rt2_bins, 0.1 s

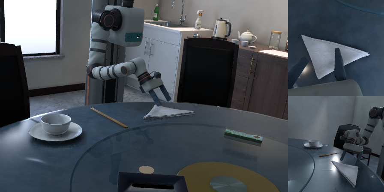R 473 -108 62, 63 21 -75, 32 -95 0, 93. Camera 1566 -1222 576, -70 65 -30, 66 75 9

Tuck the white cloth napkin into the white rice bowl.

0 128 129 122 128 128 128 7
